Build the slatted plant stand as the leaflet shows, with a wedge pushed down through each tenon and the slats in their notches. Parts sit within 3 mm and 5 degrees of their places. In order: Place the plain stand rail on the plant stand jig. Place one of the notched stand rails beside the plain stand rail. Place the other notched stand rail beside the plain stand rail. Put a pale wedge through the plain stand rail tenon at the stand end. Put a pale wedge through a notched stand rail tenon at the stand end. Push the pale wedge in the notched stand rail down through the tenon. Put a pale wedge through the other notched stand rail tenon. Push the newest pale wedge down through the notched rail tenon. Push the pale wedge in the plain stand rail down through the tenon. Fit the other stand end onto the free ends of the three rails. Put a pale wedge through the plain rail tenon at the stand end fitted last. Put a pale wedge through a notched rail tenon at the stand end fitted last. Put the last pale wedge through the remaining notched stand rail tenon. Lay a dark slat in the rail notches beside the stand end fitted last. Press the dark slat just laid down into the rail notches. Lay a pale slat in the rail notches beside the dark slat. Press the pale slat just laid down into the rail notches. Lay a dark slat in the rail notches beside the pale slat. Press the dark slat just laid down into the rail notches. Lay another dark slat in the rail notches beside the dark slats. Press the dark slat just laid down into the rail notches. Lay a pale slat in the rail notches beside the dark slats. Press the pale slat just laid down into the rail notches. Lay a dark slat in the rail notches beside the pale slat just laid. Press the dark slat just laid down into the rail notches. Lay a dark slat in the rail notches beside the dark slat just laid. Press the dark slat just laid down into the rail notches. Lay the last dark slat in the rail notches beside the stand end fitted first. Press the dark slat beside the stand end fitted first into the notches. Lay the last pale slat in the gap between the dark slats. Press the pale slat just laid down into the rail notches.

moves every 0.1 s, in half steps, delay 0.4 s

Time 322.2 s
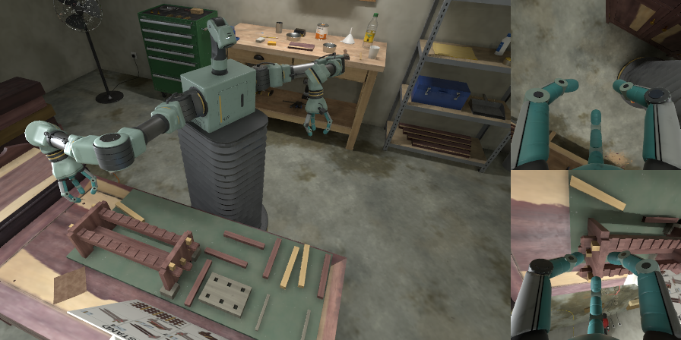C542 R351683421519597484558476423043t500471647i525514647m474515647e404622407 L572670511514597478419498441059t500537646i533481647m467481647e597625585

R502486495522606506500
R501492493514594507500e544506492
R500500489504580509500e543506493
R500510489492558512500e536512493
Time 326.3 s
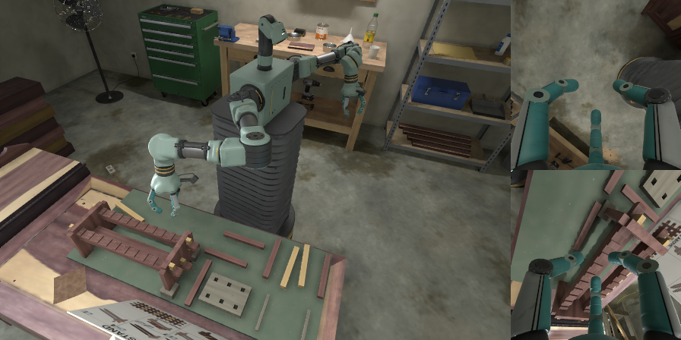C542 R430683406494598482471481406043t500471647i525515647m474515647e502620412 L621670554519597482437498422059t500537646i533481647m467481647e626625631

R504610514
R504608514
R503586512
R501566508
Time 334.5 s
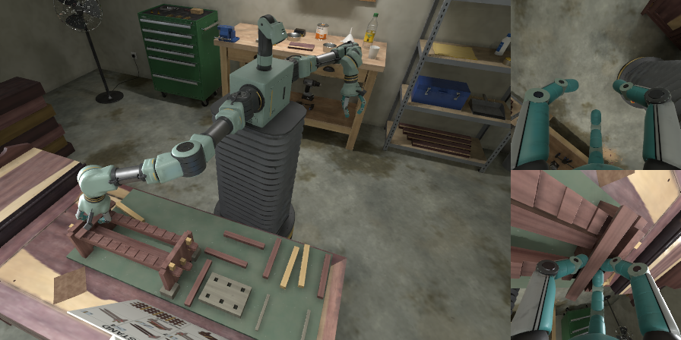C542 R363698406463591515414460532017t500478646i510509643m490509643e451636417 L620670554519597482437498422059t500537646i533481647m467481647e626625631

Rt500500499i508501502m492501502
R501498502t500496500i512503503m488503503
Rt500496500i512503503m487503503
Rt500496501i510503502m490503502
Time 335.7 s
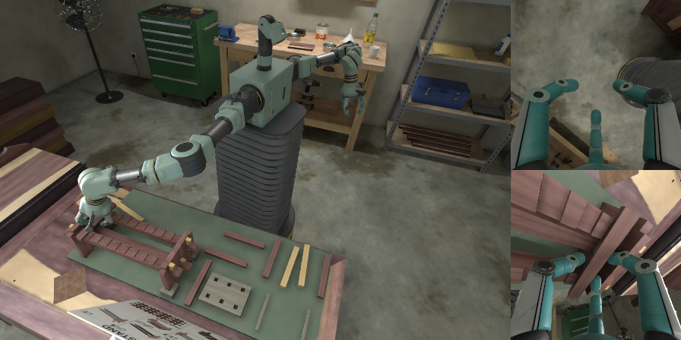C542 R364699406463592515414460533038t500473647i523514647m477514647e452636416 L620670554519597482437498422059t500537646i533481647m467481647e626625631

R526484570443490470500
R526486576438490468500
R525490572439488470500
R520498561448490475500
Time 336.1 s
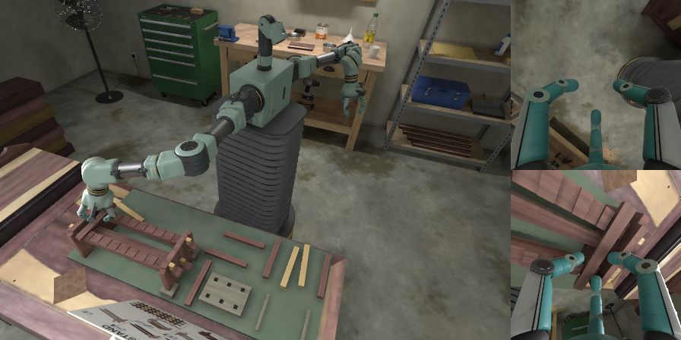C542 R368694409470595501411471535041t500471647i525514647m475515647e455632415 L621670554519597482437498422059t500537646i533481647m467481647e626625631

R515510546461492480500
R507522525477494486500
R501528508
R497522493
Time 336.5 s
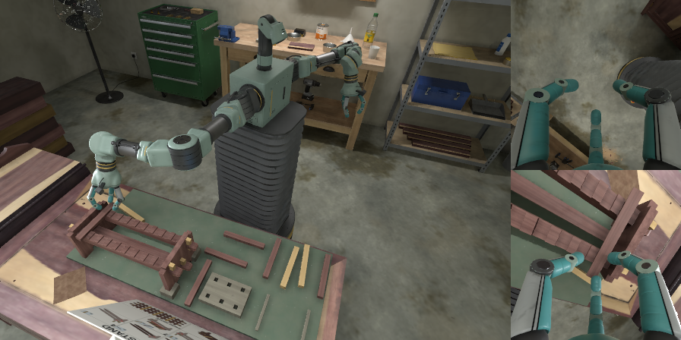C542 R372692420487594468406499535042t500471647i525514647m475515647e446631419 L620670554519597482437498422059t500537646i533481647m467481647e626625631

R494512487
R494502485
R492498486
hold
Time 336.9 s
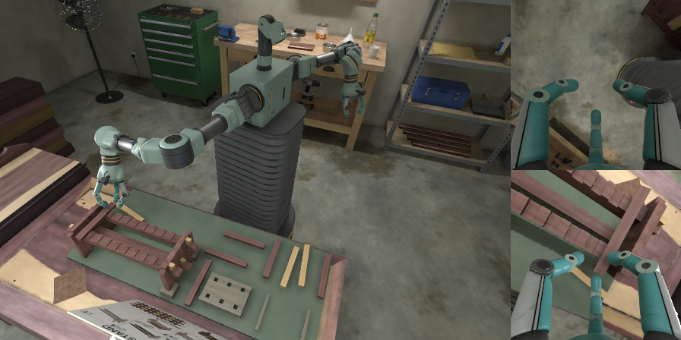C542 R373697422493590458406508532042t500471647i525514647m475515647e441633422 L620670554519597482437498422059t500537646i533481647m467481647e626625631

hold
hold
hold
Rm503501500
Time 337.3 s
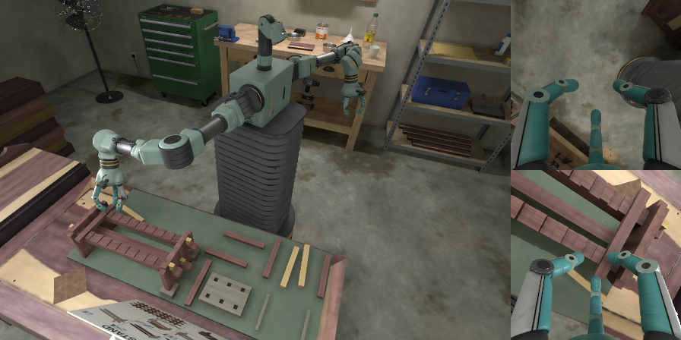C542 R373697419494591458406508532043t500471647i525514647m473514647e441633422 L620670554519597482437498422059t500537646i533481647m467481647e626625631

hold
R497498499498500501500m504501499
hold
Rm505501499
R500494504i501500500
R504490515
R507482521500496500500m506501499
R505474522503490501500
R501472522508478503500m500499500
R496478526512462508500m497499501
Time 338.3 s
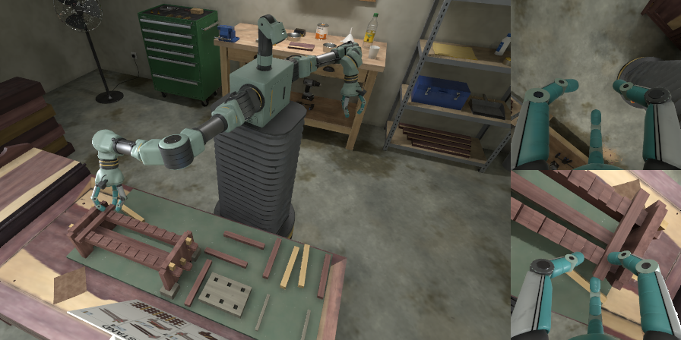C542 R373697420493590458406508532043t500471647i525514647m473515647e441633422 L620670554519597482437498422059t500537646i533481647m467481647e626625631

R496490530517446510500
R495500535520436511500
R497506538522432510500
R499512544522432510500
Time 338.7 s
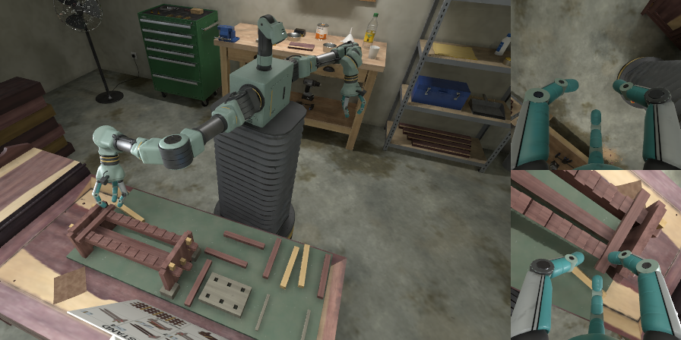C542 R373693423495591460404506526041t500471647i526514647m477515646e441633422 L620670554519597482437498422059t500537646i533481647m467481647e626625631

R503518547522430510500
R504522550523432512500
R504522550523430512500
R504524550523432512500
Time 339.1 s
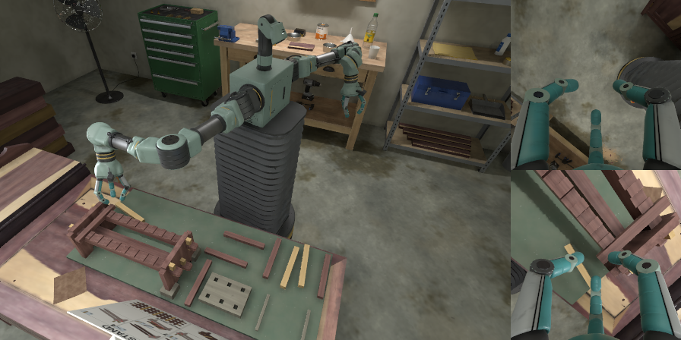C542 R373694428502595470400499490042t500471647i526514647m475514647e437635424 L620670554519597482437498422059t500537646i533481647m467481647e626625631

R503526549523432512500
R502532545523432512500
R498548531520440511500
R491572508514454507500
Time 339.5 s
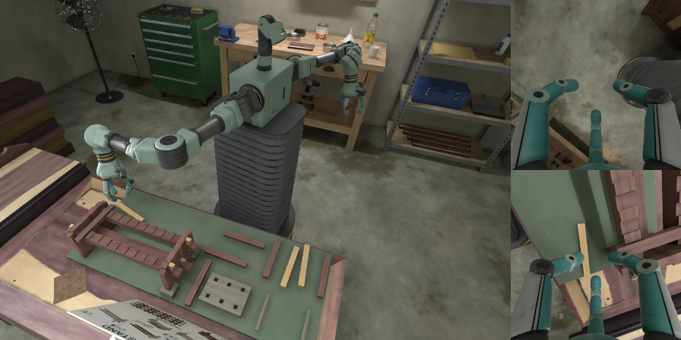C542 R374698436505599484412496453042t500471647i526514647m475514647e437636425 L620670554519597482437498422059t500537646i533481647m467481647e626625631

R484588489509470505500
R484590478
R487574480
R493552488
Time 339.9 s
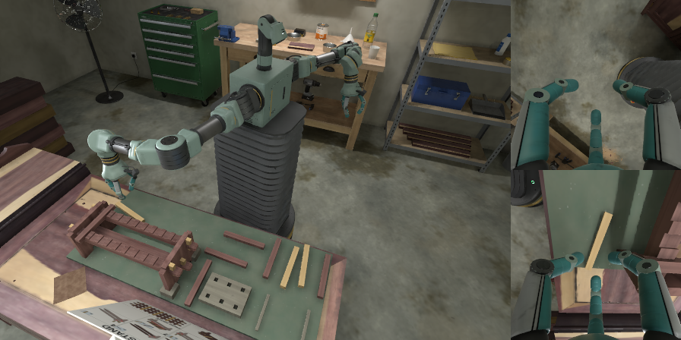C542 R374704443502600497435499424042t500471647i526514647m475514647e438636424 L620670554519597482437498422059t500537646i533481647m467481647e626625631

R496532495
hold
R501504502500500500500
hold
